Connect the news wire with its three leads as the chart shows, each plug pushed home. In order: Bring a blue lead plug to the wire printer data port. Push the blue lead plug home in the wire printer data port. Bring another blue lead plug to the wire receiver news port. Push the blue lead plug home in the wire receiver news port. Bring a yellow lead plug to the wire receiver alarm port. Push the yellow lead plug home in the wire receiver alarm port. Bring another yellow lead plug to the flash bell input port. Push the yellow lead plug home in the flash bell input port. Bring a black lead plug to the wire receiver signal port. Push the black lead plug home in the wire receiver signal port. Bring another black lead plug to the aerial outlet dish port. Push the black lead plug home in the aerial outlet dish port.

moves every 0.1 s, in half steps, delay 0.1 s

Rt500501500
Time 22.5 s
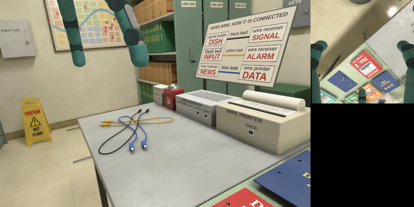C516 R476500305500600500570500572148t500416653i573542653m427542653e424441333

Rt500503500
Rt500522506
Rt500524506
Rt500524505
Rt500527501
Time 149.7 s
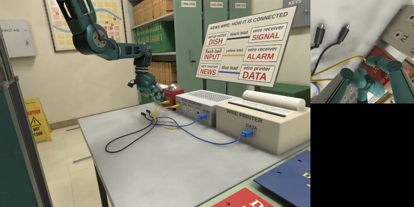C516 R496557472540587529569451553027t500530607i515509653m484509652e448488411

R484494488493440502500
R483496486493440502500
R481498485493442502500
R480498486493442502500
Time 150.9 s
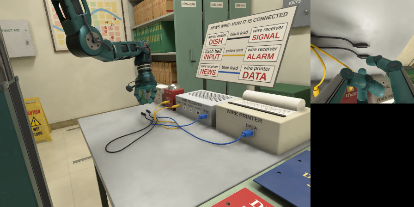C516 R483559464489593535468464587027t500530607i515509653m484509652e445489407

R481514491494446500500
R487508493497464500500
hold
hold
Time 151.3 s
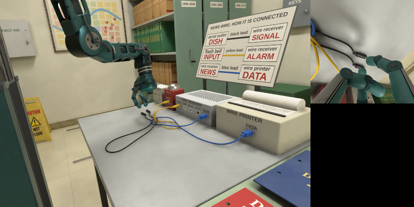C516 R480561462480594528446465577027t500530607i515509653m484509652e444489406

hold
R501526499
R503548500500502500500
R503552500
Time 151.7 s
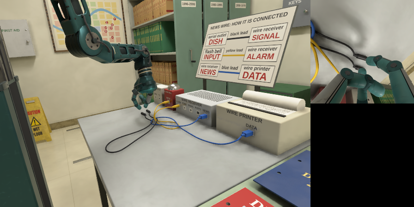C516 R480564462480594528447466577027t500530607i515509653m484509652e444489407

R503540500499502499500
R500522500
R500508500
R499504499500500500500
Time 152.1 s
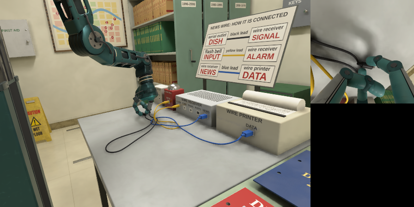C516 R481570462481594528447466578027t500530607i515509652m485509652e446488409

Rm499501501
Ri493496500m507496500
Ri486492492m514492492
hold
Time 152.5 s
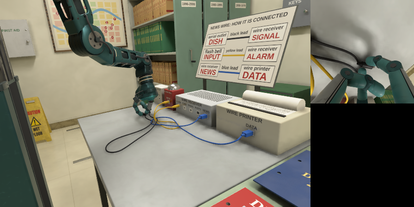C516 R481570462481594529447466578025t500530607i514508653m486508653e446488409

Ri491495494m508495494
Ri493496496
Rm507496496
Rt500499498i494496496m506495496
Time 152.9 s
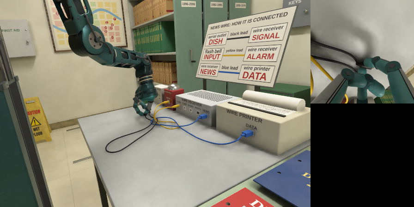C516 R480570462481594528447466578020t500530607i511506650m489506650e446488409

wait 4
Ri486492491m514492491
hold
Rt500501501
Rt500501502
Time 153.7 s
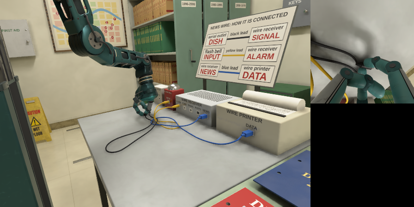C516 R480571462481594528447466578019t500529605i511506649m489506650e446488409

Ri487493492m513493492
Rt500499498
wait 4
R503480494500504500500
R507462487500512500500
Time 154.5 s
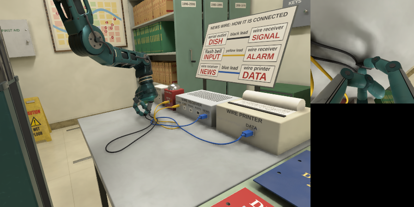C516 R480571462481594528447466578019t500529604i511506649m489506650e446488409

R512456478500532500500
R515464470500550500500
R517470461500558500500
R522472460500560500500
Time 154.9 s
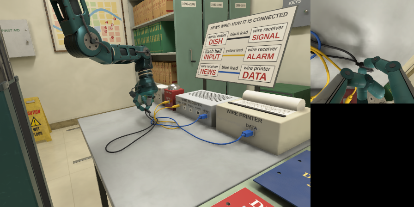C516 R483563458487594531464466587019t500528604i511506649m489506650e444490404

R522476460500560500500
R526480464500560500500
R529488464499560501500
R536492468499560501500
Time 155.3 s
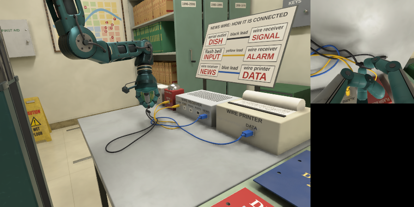C516 R488558450502594534503466594019t500529604i511506649m489506650e441490400

R543496472500560500500
R550500476500560500500
R556508479500560500500
R562512482500560500500
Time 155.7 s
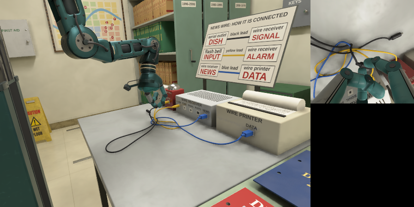C516 R496557444515594530543466584019t500529604i511506649m489506650e444490400

R566516483499560499500
R565518484499558499500
R555522486500552500500
R544522489500540500500
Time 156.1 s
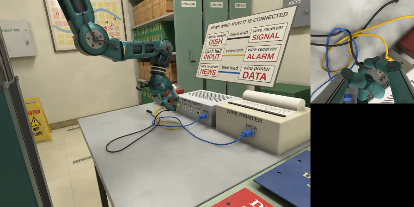C516 R510560440527594521573466559019t500528604i511506649m489506650e452488404

R525516494500524500500
hold
hold
hold
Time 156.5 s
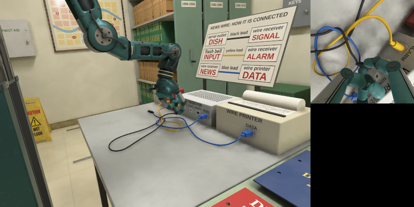C516 R516563438530594515584466543019t500529604i511506649m489506649e458487406

R508496491
R515494484
R519492483
R515494484500502500500
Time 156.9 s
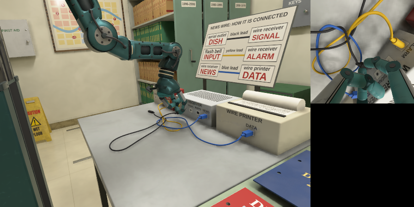C516 R518563436530594515583466544019t500528604i511506649m489506649e459486405

R514496491
R513500501
R522500512
R530498518
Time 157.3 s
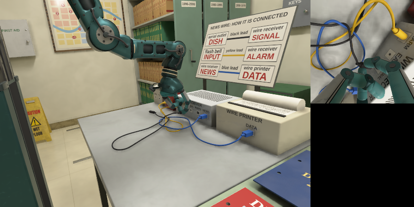C516 R521562435530594515584466543019t500529604i511506649m489506649e461485406

R524498515
R513500507
hold
R506498503
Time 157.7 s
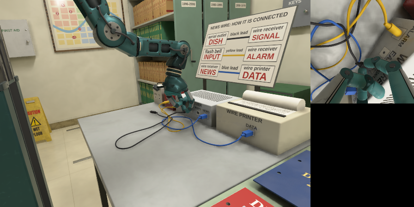C516 R524562437530594515584467543019t500529604i511506649m490506649e465484408

R507498504
R509500505
hold
hold
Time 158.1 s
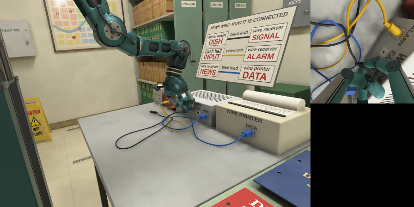C516 R524562437530594515584467543019t500528604i511506649m490506649e465484408

hold
Ri507504499m493504499
hold
Rt500501501
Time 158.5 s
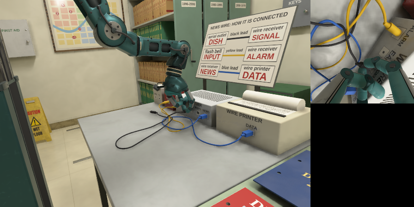C516 R525562438530594515584466543021t500529604i512507648m488507648e466483408

Rt500501502i507504502m493504502
Ri502501503m497502503
Ri500500503m500500503
Rt500499498i497498502
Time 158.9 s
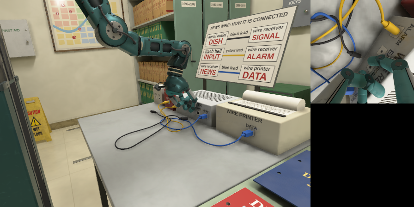C516 R525562438530594515584466543032t500529606i519511650m481511650e466483408

Ri498499502m502499502
hold
hold
hold
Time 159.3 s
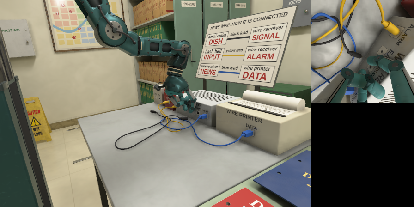C516 R525562438530594515584466543029t500529604i517510653m482510652e466483408

R490502493505498491500t500500501
R483502486511496483500t500501501
R476504482512496478500t500501502
R480502486512496478500t500501502
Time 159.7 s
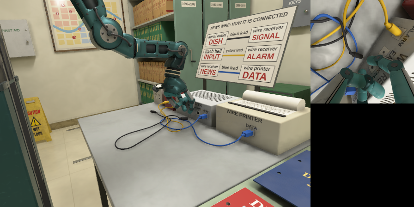C516 R524562437535592519581460543029t500529604i517510653m483510653e460486405

R486502492
R494500497503500494500
R501500501
hold
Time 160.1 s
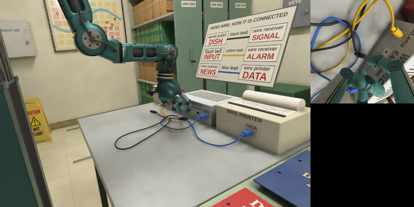C516 R521562435544586524576450541030t500530606i517510653m483510653e451489400

hold
hold
Ri488493495m512493495
Ri486492492m514492492
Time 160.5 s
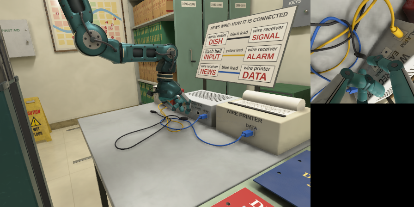C516 R521562435544587524576450541030t500530606i517510653m483510653e451489401

Ri486492492m514492492
Ri487492491m513492491
Ri487493491m512493491
Rm512493491
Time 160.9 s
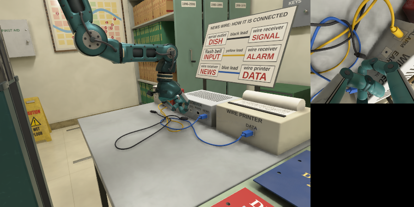C516 R521562435544587524576450541013t500530606i506503647m494504647e451489401

Rt500499498i487493490m512493491
Rt500499497
Ri488493491
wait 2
Rt500500501i512507506m489507506
hold
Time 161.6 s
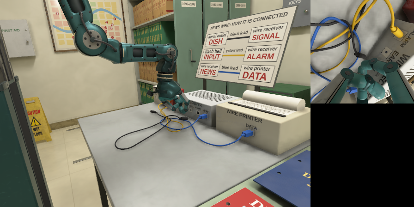C516 R521562435544587524576450541011t500529603i505503646m494503647e451489401

Rt500501502
Rt500501502
hold
Rt500499498
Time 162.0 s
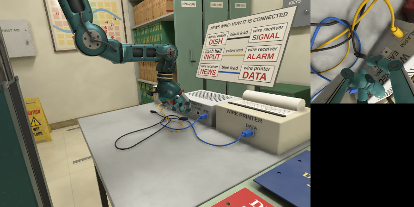C516 R521562435544587524576450541028t500529606i516509652m484509652e451489401

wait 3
R500502503495508511500
R500506506489516526500t500500501
R504506510487520531500
R503510508487518531500t500501502
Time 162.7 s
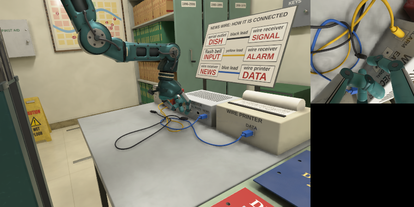C516 R521563435538590519582457539028t500529604i517510652m483510652e456487403

R503514506489514526500t500501502
R502518504492510517500
R499520501495506509500
R497522500
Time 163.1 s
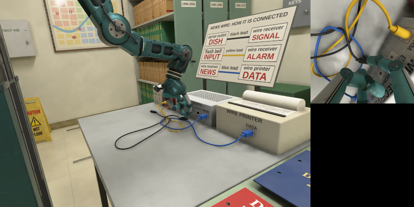C516 R521566436523597508592476532029t500530606i517510652m483510652e469482410

R499516499
R501506501
hold
hold
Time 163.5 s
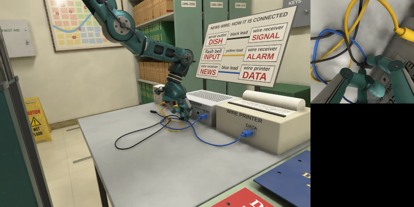C516 R521569436522597507592477531029t500530606i517510652m483510652e472480411

Ri493496500m507496500
Ri486492492m514492492
Ri486492492m514492492
Ri486492491m514492491
